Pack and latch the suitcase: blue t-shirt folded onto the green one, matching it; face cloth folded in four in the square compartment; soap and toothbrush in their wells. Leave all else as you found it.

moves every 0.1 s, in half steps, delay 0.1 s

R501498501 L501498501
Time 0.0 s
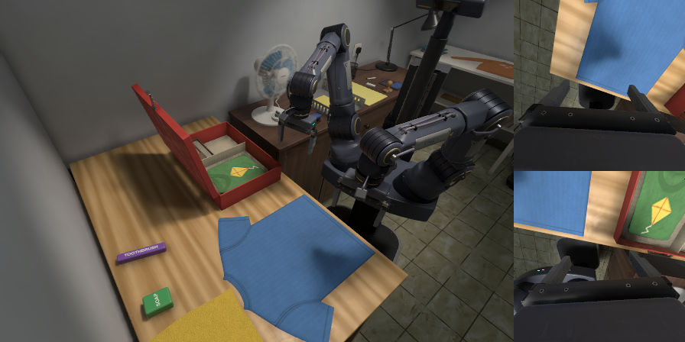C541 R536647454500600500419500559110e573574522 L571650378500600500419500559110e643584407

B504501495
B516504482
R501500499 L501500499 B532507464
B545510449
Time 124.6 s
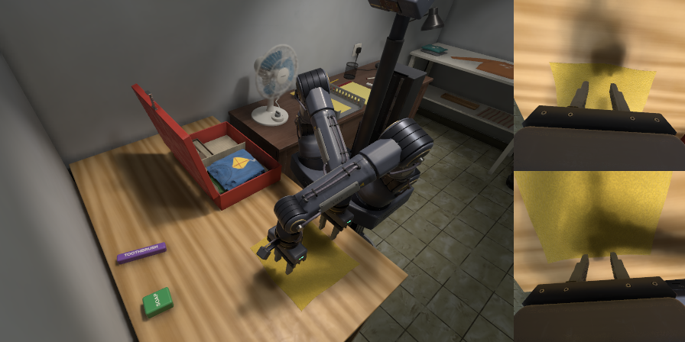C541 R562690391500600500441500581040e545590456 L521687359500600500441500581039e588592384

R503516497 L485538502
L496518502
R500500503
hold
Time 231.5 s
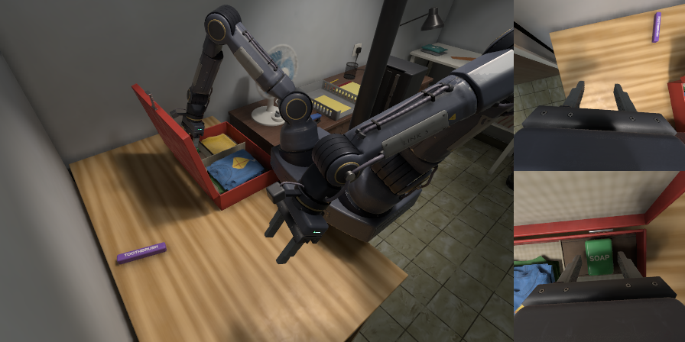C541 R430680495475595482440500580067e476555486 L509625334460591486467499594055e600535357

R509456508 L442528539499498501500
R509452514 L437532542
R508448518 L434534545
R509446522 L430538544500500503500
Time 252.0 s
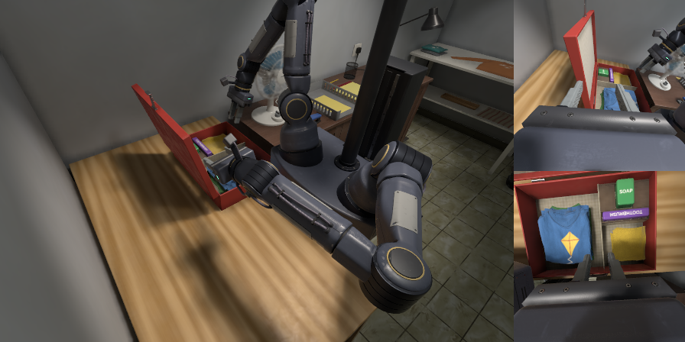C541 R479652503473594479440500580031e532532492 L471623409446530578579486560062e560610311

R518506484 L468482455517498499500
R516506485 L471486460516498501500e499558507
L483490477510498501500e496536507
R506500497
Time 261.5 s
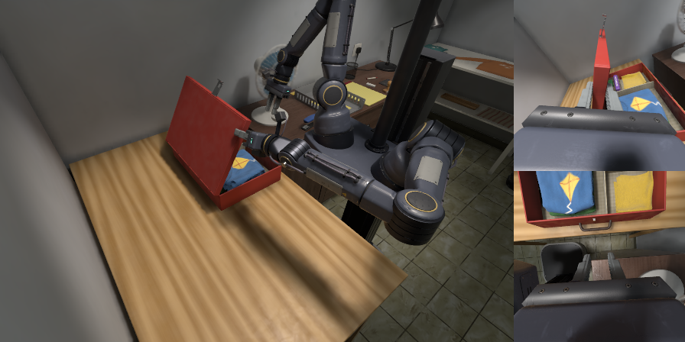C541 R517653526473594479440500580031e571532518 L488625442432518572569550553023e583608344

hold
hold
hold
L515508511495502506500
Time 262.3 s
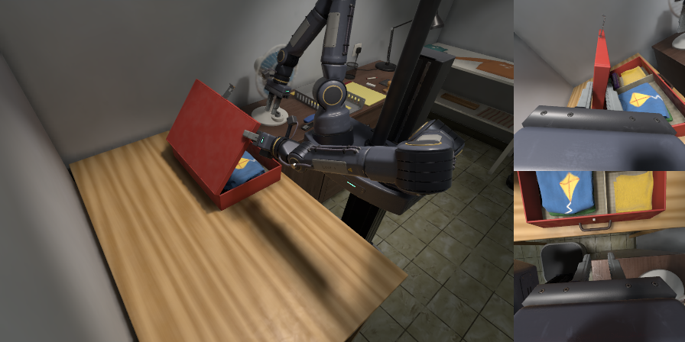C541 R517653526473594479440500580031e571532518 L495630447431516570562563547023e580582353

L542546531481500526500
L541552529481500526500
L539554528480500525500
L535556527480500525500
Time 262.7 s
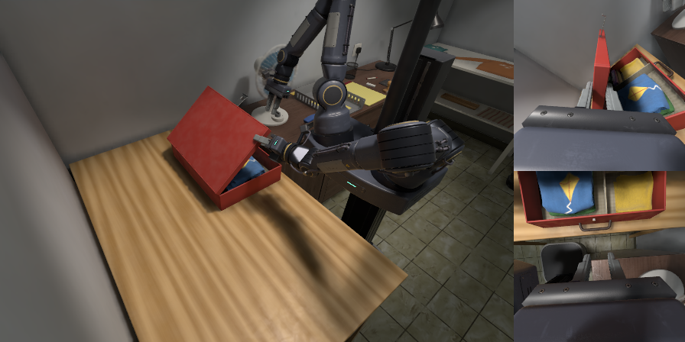C541 R517653526473594479440500580031e571532518 L503639453428512568548579537023e573579362

L531556523481500526500
L529560521481500526500
L526562519480500525500
L521558516481500523500
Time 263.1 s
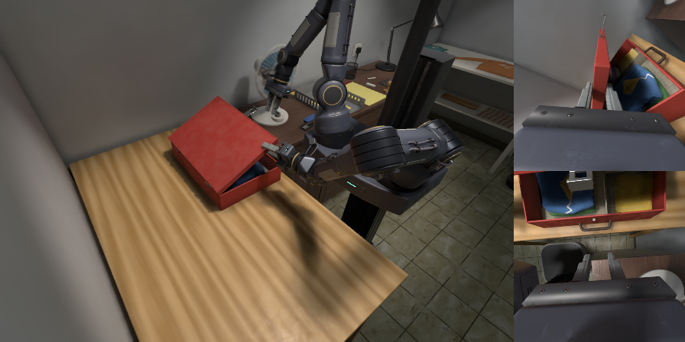C541 R517653526473594479440500580031e571532518 L510652458425508566531592524023e563588369

L518554513485500522500
L515550511485502519500e478558518
L512544508488502516500
L510538507489500515500
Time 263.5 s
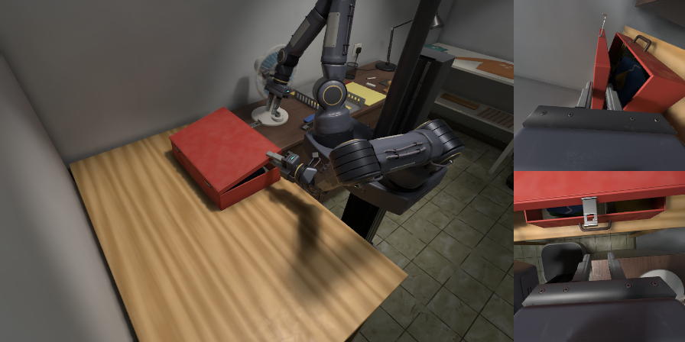C541 R517653526473594479440500580031e571532518 L513664460425504566516598512024e557600374

L506530505492500512500
L504520504493500507500
L504516504495500506500
L503508503
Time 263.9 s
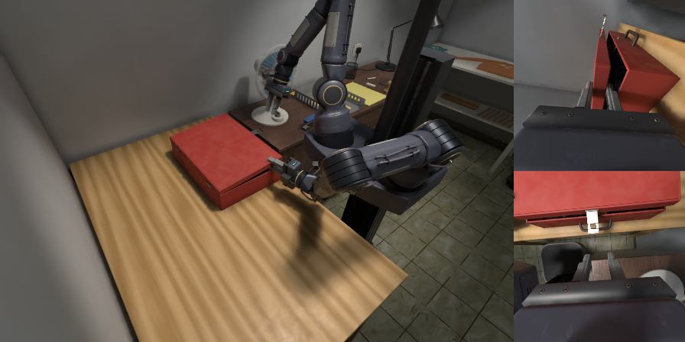C541 R517653526473594479439500580031e570532518 L514671461424502565506600505024e554608376

hold
hold
L503498500500500500504
hold
L504498498501500499507
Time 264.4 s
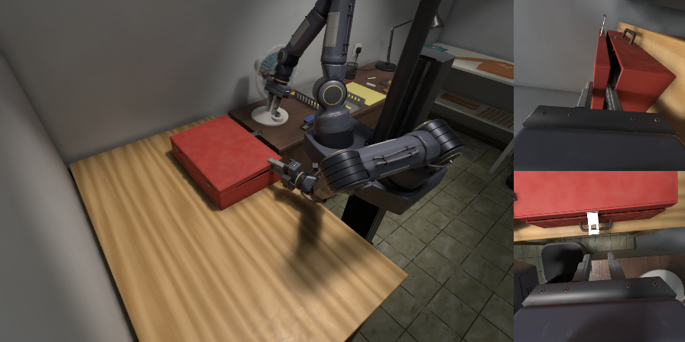C541 R517653526473594479440500580031e570532518 L515673461424501565504600504023e554609377

L508498494
L511502488
L515502484
L518502481
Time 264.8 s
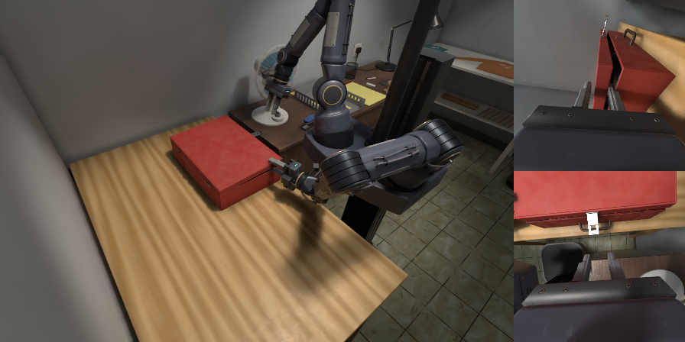C541 R517653526473594479440500580031e570532518 L515672460424500565505600505030e554609376

L518502481499500499500
L516502479
L516500479
L515500481
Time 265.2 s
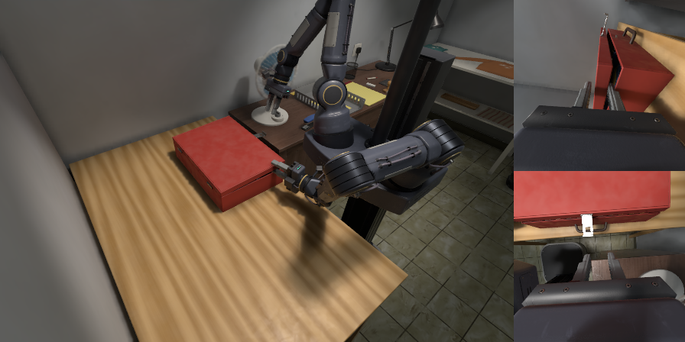C541 R517653526473594479440500580031e570532518 L518672457424501565504600504030e556608374

hold
hold
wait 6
L504496498
L504494498
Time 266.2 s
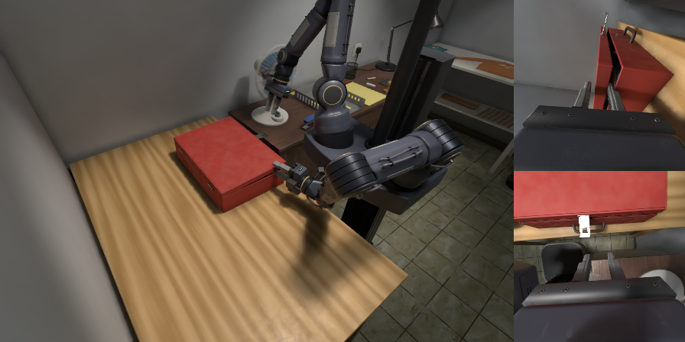C541 R517653526473594479440500580031e570532518 L519672455424501565505600504030e556608372

L506492497
L507494493
L509496490
L511498488
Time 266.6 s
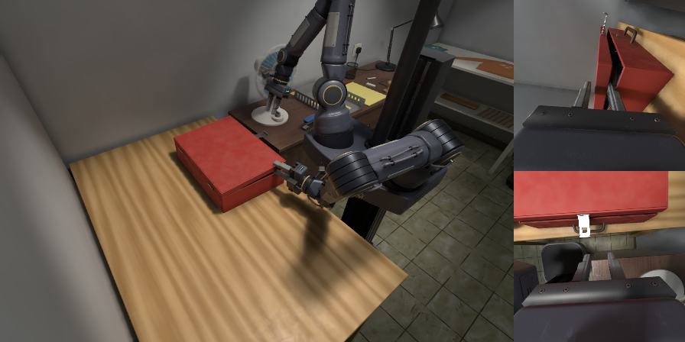C541 R517653526473594479440500580031e570532518 L520671455424501565505600504031e557607372

L511500488
L509500490
hold
hold
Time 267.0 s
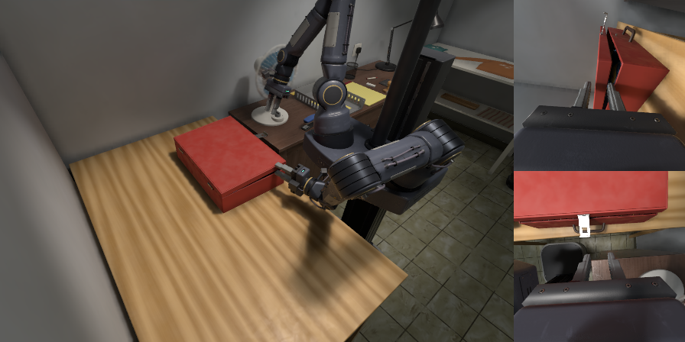C541 R517653526473594479440500580031e570532518 L521672452424501565505600504030e558606370

hold
hold
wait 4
R504504496500500500497 L501482499493502499497
R505508491 L501468499486504498500
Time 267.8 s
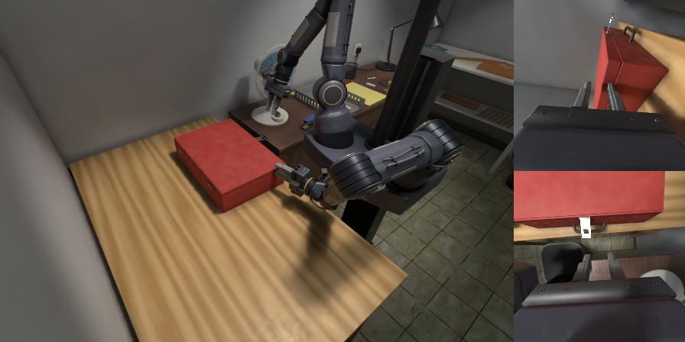C541 R517653526473594479440500580031e570532518 L521671452424502565506600503030e558606370

R504512490 L499462499481506497500
R504514487499502501493 L496466499478506494492
R504516484 L486474503477504490500
R504516484500502503497 L478480512477502487496
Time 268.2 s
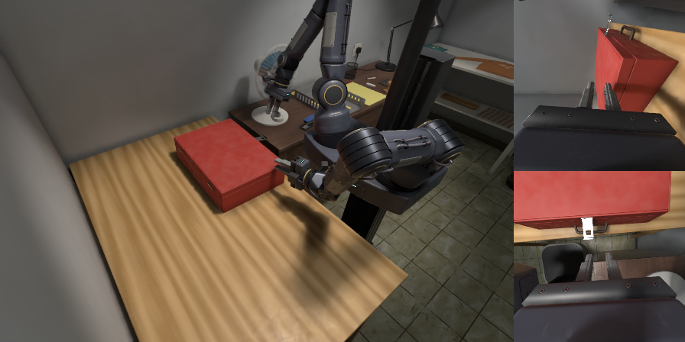C541 R517656523472594479440501580024e568532519 L520664452427515567509599489019e560591372

R502518483 L463484523475500483500
R502520483500502500497 L450486531474500481495
R501520484 L439490537472500480500
R498520485499500501500 L435494538472498480500
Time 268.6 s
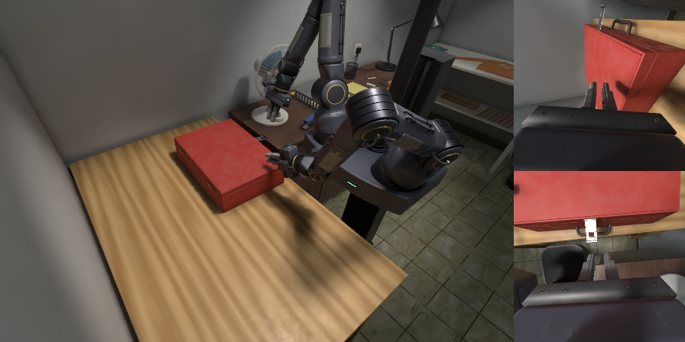C541 R517661520472594479441500581018e562533520 L511661457431536563522593471010e562573383

R498520482 L432496538474498481500
R495520485499500501497 L434502537475500480497
R495518485 L427508539477500481500
R495518485e435514473 L423512540477500484500
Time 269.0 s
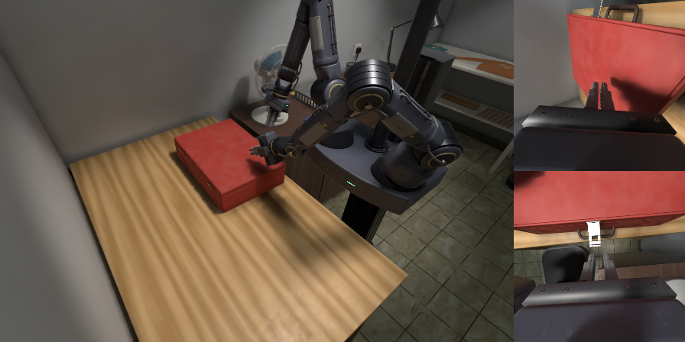C541 R516665517471593478441501581015e549534517 L495661466438557554535582454004e563564398

R495518485500500503500 L427516539477500484500
R494516486500500503497 L435518533479500484495
R495514487 L451520523482498487500
R495514487 L470520516483498489500
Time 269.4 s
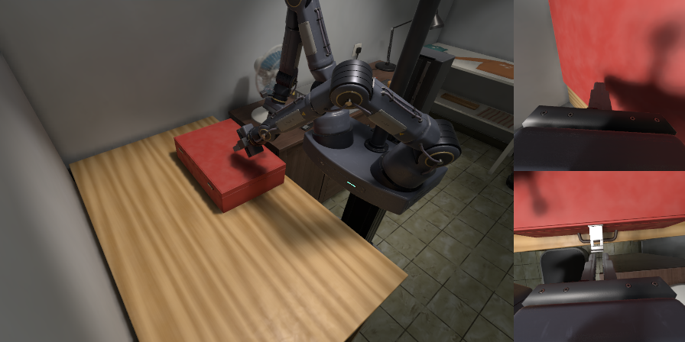C541 R514669514470593478441500581012e537537512 L479665474445571544544569442000e558569411

R495512490 L485524508487500494500
R497510492 L496528502491500495500
R500506494 L501520499
R501500499499500501503
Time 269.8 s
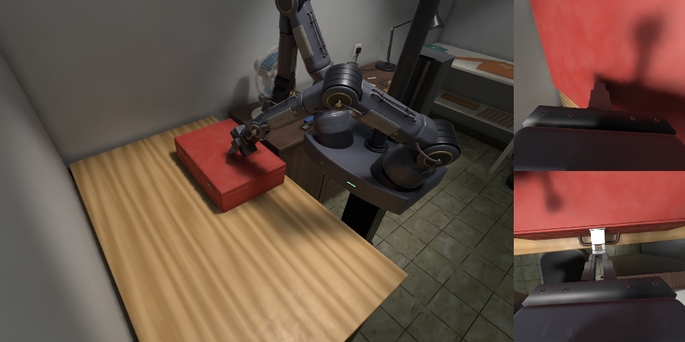C541 R513672512470593478441500581012e530540510 L476671475449578538548561437000e555574418

R503498500
hold
hold
R503498500500500500496
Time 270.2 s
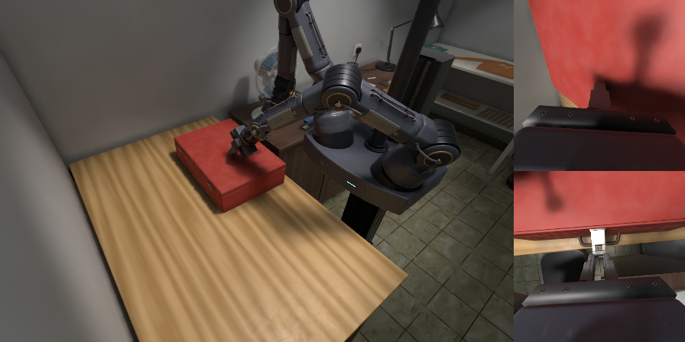C541 R513672512470593478441500581015e529541510 L476671475449578538548562437000e555575418

hold
hold
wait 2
L504500496
hold
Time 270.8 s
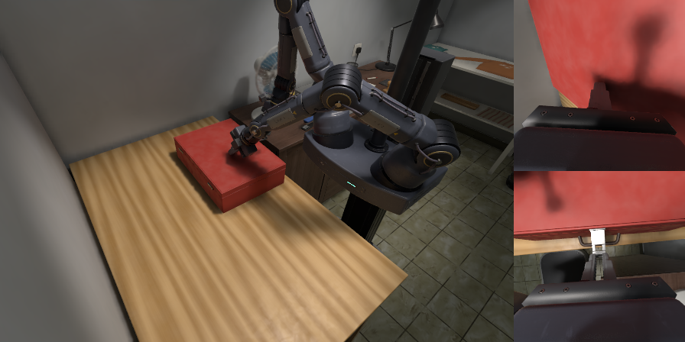C541 R513672512470593478441500581011e529541510 L476671475449578538547562437000e555574418

hold
hold
hold
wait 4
R500506497 L503502500
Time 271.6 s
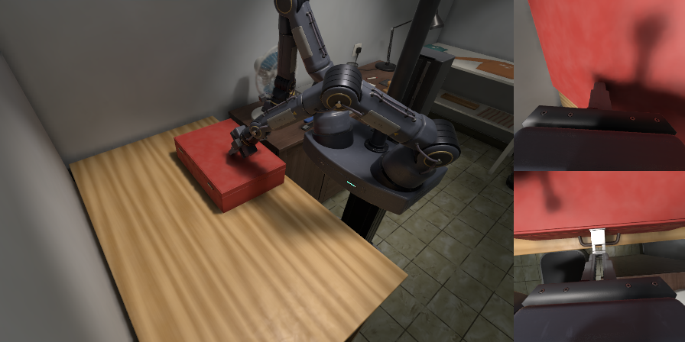C541 R513672512470593477441500581011e529541510 L476671475449577538547562437000e555574418

R497514494 L503506500
R495520493499500501500e442534477 L503510500
R498522493496502504500e423548462 L503512500
R500524492493502507500e392582428 L503514500
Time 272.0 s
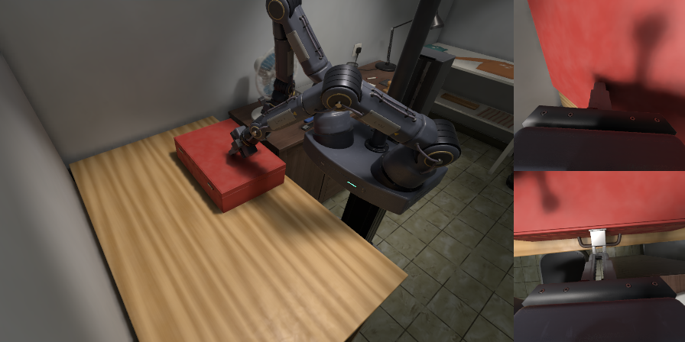C541 R512675511469592477441501581011e522544507 L476671475449577538547562437000e555575418

R497520494493500510500e378618394 L503516500
R494518495493498510500e388640395
R491518495492498512500e410648415 L503516500
R490520493492500512500e437634445
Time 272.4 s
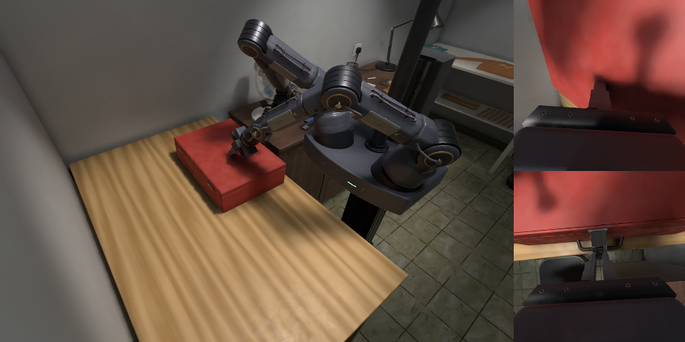C541 R511679510463589473441500581011e499566489 L476672475449577538547562438000e555575418

R490520493492500512500e457612467
R491516492492500512500e471592481
R491514492493500510500e483568489
R491512492495500509500e488550492
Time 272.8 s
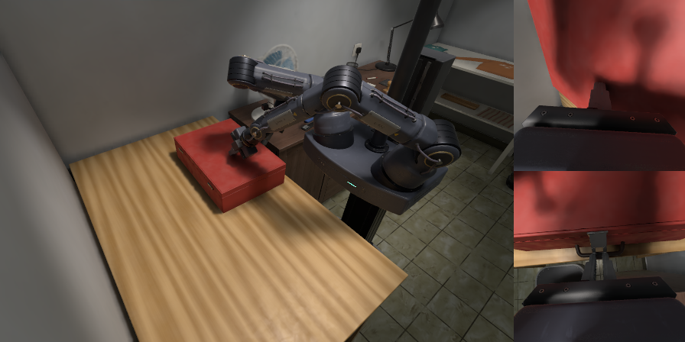C541 R509683509455583468441500581011e489591481 L476672475449577538547562438000e554575418

R493508493495500506500e493534496
hold
R500502497
hold
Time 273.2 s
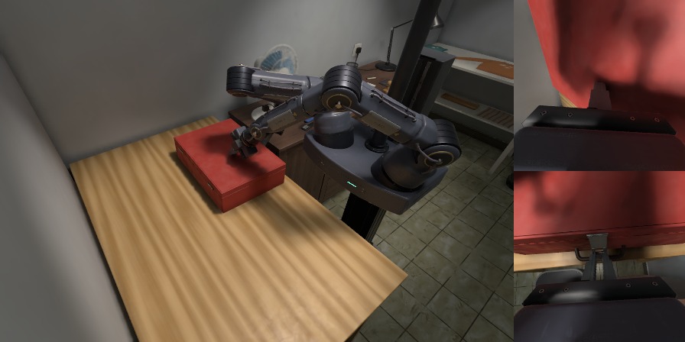C541 R508684508452581465441500581011e488598480 L476672475449577538547562438000e554575418

hold
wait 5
R497504497 L503520500
R494506495 L503524500
R493506493 L503526500
